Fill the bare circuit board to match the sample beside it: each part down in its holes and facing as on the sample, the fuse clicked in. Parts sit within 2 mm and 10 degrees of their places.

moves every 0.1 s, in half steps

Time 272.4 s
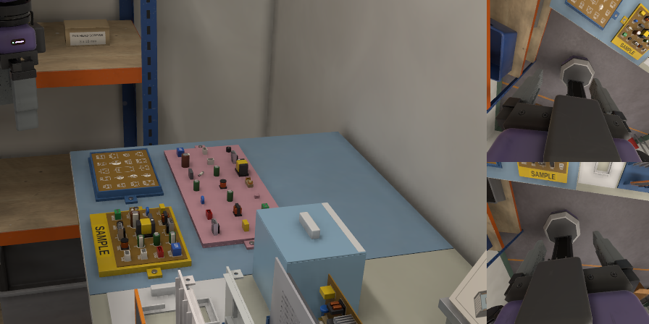C526 R425594478500600500555500416094e422539394 L396592568500600500555500416094e312533564

hold
B504500498
B513500494
B526500489
B538499483
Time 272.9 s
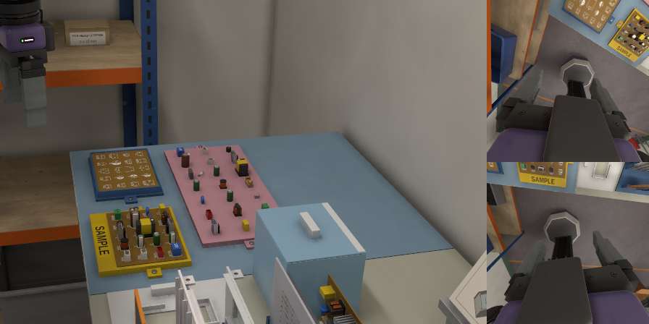C526 R430594479501600501553500415094e426539395 L402591570501600500553500415094e317533567

B549499477
L508504503 B558499474
R504502499 B564498473
B567498470
L501500499 B568498470
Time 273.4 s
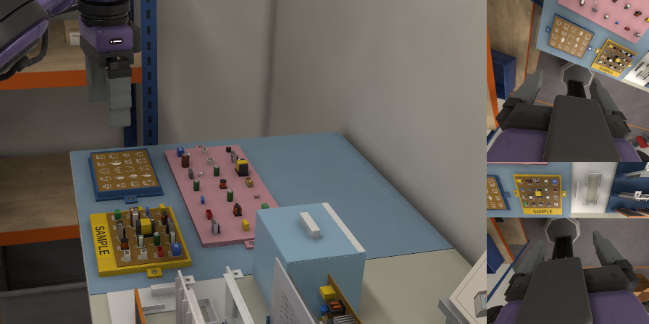C526 R460594484500600500544500410094e445539400 L441592577500600500544500410094e353533582

B565498472
B559498473
B551499478
B541499484
B529500488
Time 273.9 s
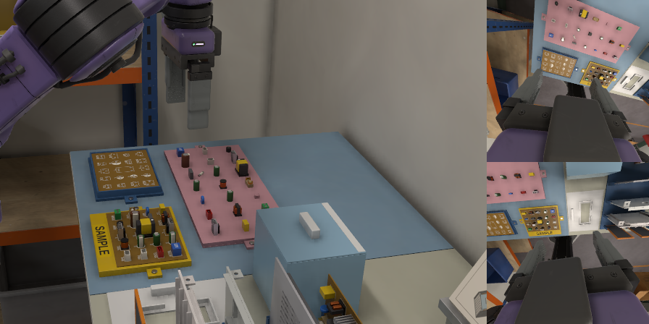C526 R485595486500600500537500407094e465539404 L475592580500600500537500407094e389532593

R493496501 B515500493
hold
hold
hold
hold
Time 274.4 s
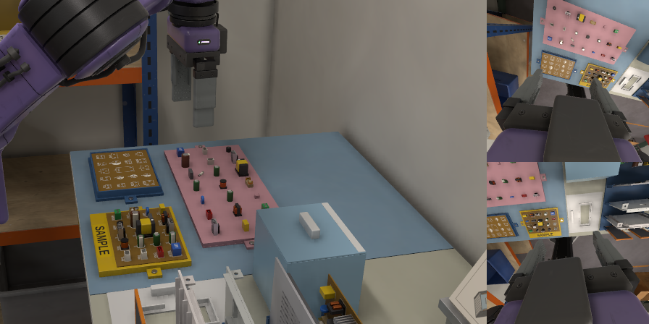C526 R486594487500600500536500407094e467539405 L476592580500600500536500407094e394532594

hold
R504502499 L506512503500492500460
R502500493500502500500 L506524506500482500460
R504498485500506500500 L508552511500464500460
R512498478500510500500 L518582519500444500478
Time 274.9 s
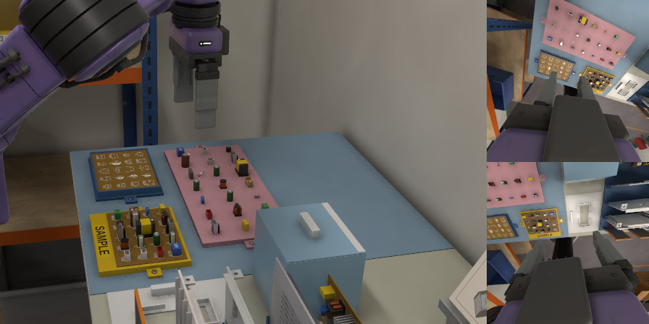C526 R487594485500600500535500406094e467539404 L478596581500600500546500411032e395533594

R520500469500512500500 L528616526500422500500e540514495
R525502462500516500500 L536640532500404500500e554520492
R526500455500516500500 L539658537500390500500e568528490
R526500452500518500500 L540666539500384500500e579534484
R528500451500518500500 L539668540501382499500e587542480
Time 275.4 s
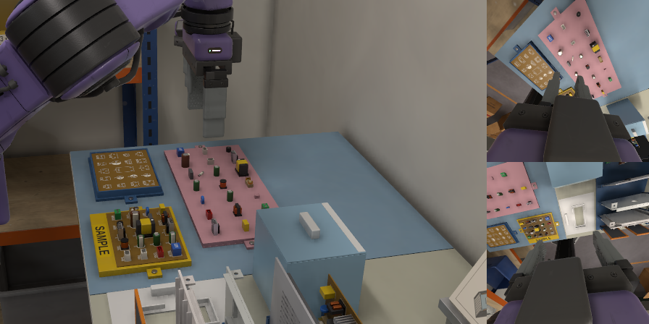C526 R492594478500600501525501403094e465541399 L484624588499600499590501457032e406536592

R528500451500520500500 L540668539501384499500e591552479
R529500452499520499500 L538660536501394499500e587560480
R528500454499518499500 L531650532501408499500e579564481
R523500458497516500500 L524632524503430497500e565562487
R519498465499514501500 L517612517501452496500
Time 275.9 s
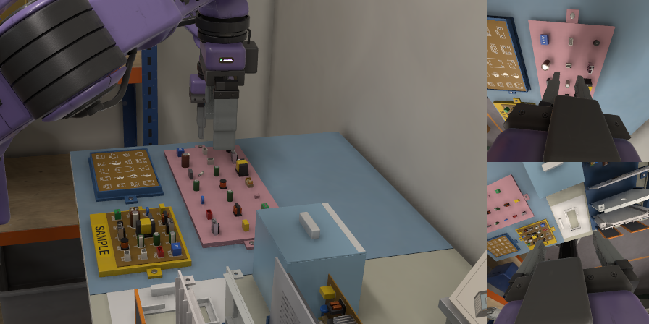C526 R497594469500600500513500401094e463544393 L491653594499600500598501518032e422548589

R513498473 L510582510501472496500
R510500482500508500500 L504556504
R506500489 L501532501
hold
hold
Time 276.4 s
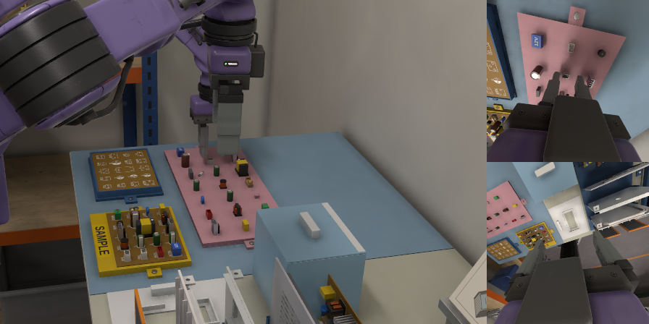C526 R499594466500600500509500400094e462545391 L491662594500600500596500527032e426554588

L500502500500500500500
L500500500
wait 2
L497504497
L494508497
L493514498
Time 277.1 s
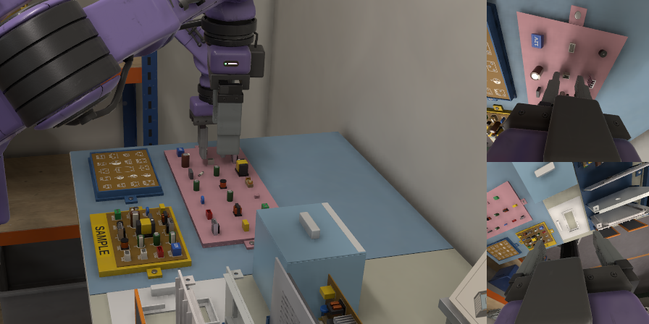C526 R499594466500600500509500400094e462545391 L491663594500600500596500527032e427554588

L493518498
L496520499
L497520500
hold
L500510500500500500477
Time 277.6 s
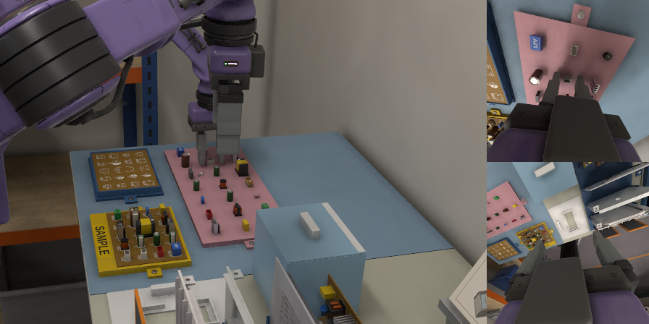C526 R499594466500600500509500400094e462545391 L490666594500600500596500527032e428555588

L500504500
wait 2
L500500500
L500490500500500500495
L497476500
L486456491500510500500
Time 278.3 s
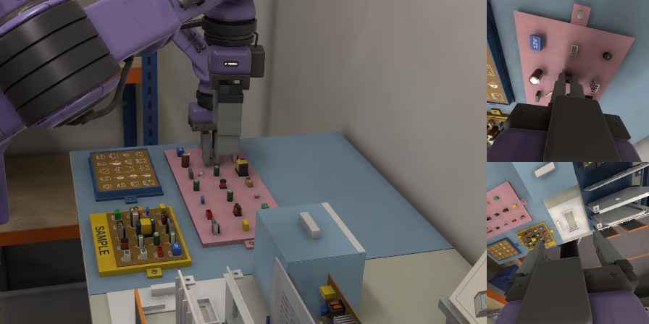C526 R499594466500600500509500400094e462545391 L490665594500600500596500527013e427555588

L469442480500526500500
L437440458500556500500e442436512
L406448438500584500500e425432520
L378466418499610501500e415436524
L360480405500626503500e415444524
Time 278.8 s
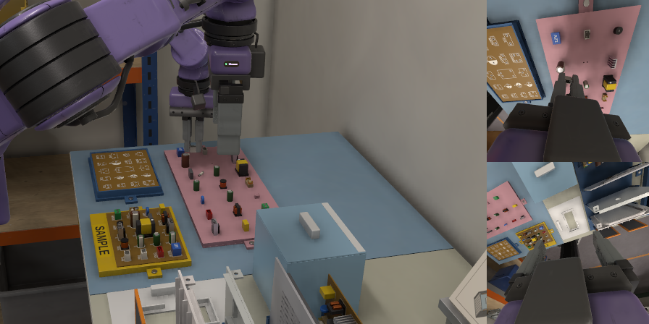C526 R499594466500600500509500400094e462546391 L479656586501600500600499491013e417543590

L349492396500636503500e418456524
L346498393500638503500e425466523
L350508397499634501500e440476519
L361518406499624501500e460486514
L389530423499600501500e489496505
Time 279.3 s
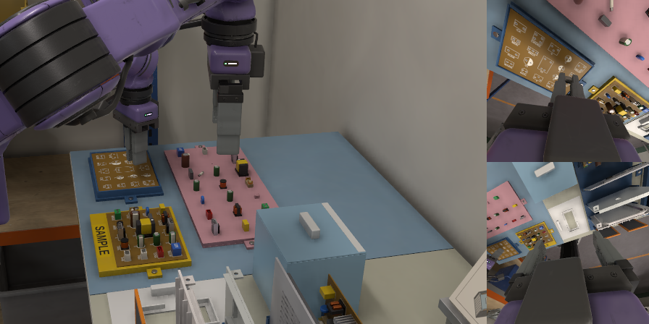C526 R499594466500600500509500400094e462545391 L451655567500600501557500418013e403536594

L419540445499574501500e513506499
L452540465499544501500e526512495
L475536483e527512493
L490524493e518510496
hold
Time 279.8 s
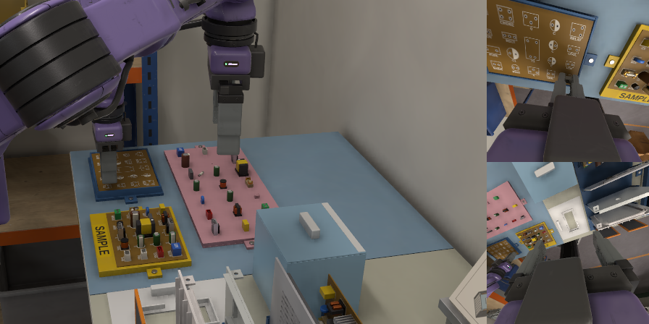C526 R499594466500600500509500400094e462546391 L440662560500600500527500404013e407538593

hold
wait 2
L500500500
L499502501
L497506500
L497508500
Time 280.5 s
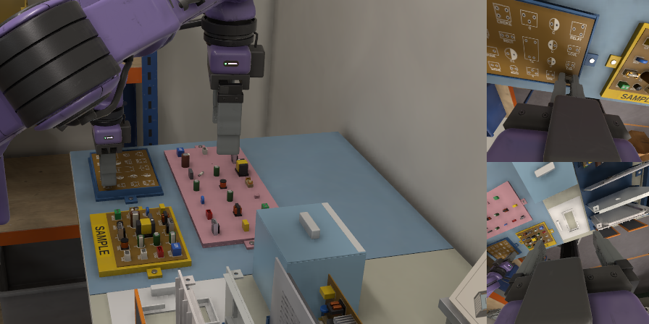C526 R499594466500600500509500400094e462546391 L440663560500600500527500404013e407538593

L500510500
L500512500
hold
L499514501
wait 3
L499508501
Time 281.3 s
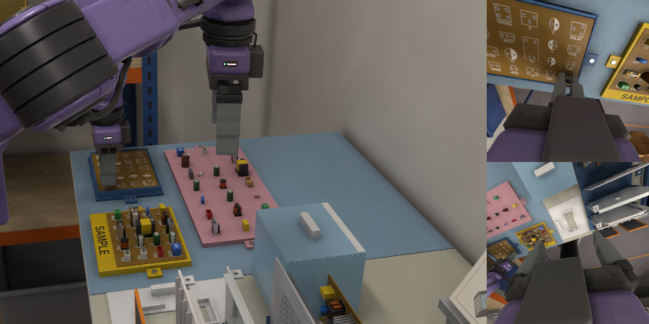C526 R498594466500600500509500400094e462546391 L440663560500600500527500404013e407538593

L499504501
L499500501
L499498501
hold
hold
hold
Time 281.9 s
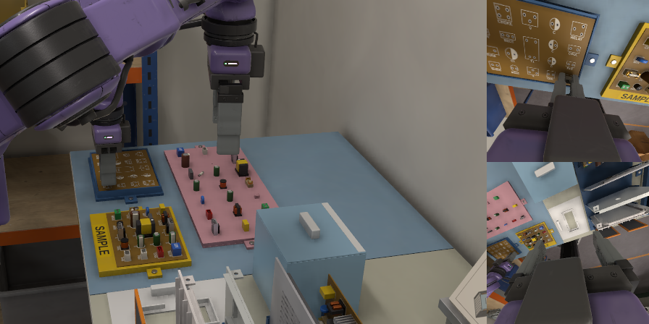C526 R499594466500600500509500400094e462546391 L440663560500600500527500404013e407538593

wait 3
L499502499
L499506499
L499508499
L500510500
L500510500
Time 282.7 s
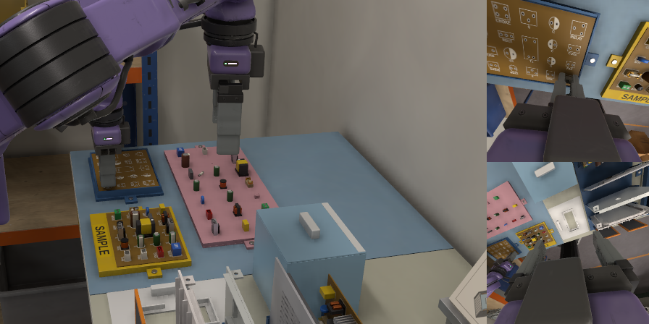C526 R499594466500600500509500400094e462546391 L440664560500600500527500404013e408538592

hold
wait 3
L500500500
hold
hold
hold
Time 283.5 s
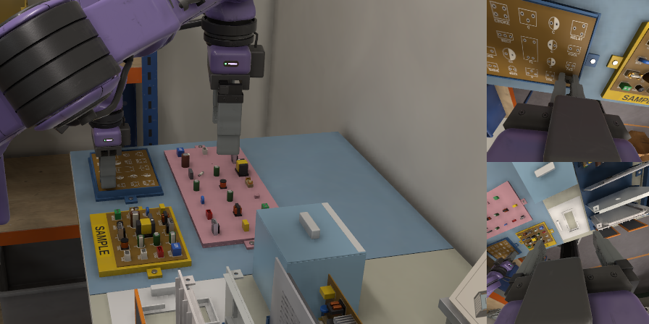C526 R499594466500600500509500400094e462546391 L440664560500600500527500404013e408538592

L500500500500500500510
L500500500500500500504
hold
L500494500
L500486500
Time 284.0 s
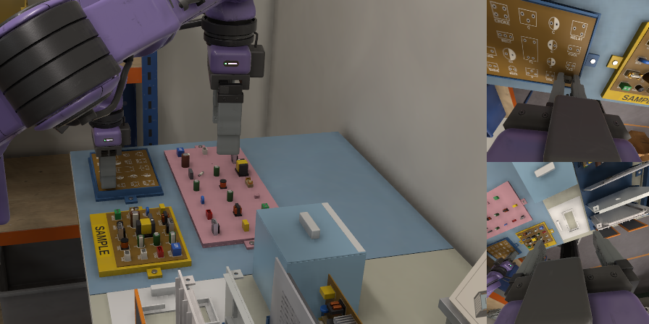C526 R499594466500600500509500400094e462546391 L440664560500600500527500404017e408538592

L506474497
L514462492
L536460482
L560462473
L590474460e543512481
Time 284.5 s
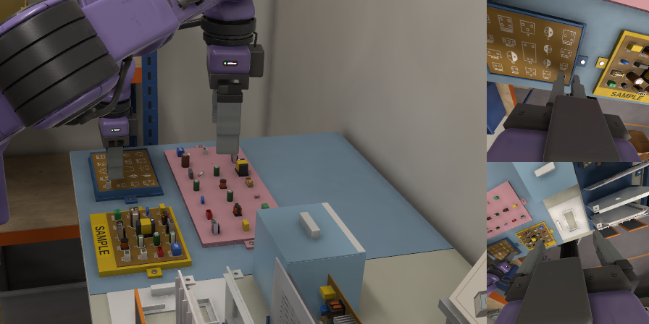C526 R498594466500600500509500400094e462546391 L446658558500600500527500404017e406536592

L614486448500500500519e568526470
L635494438e588538459
L650498430e597548451
L652498427e594552445
L650500427e590558441
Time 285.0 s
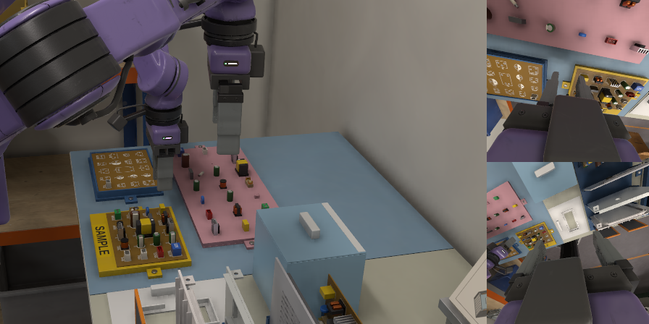C526 R499594466500600500509500400094e462546391 L472656546499600500527501404036e421543584

L632506435e579558443
L614512445e567556449
L585522459e554552458
L560530473500500497500e541546468
L536534485
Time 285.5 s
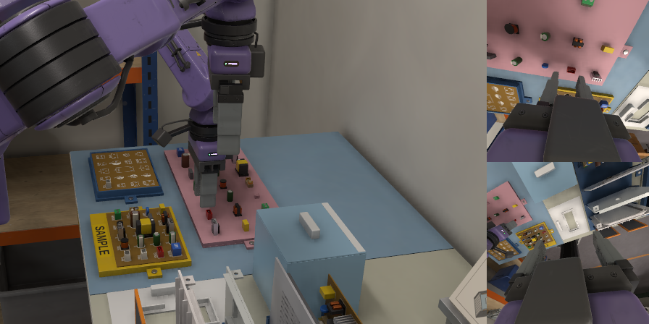C526 R499594466500600500509500400094e462545391 L490659537499600500527500404036e434553575

L518530493
L509522497
hold
hold
hold
hold
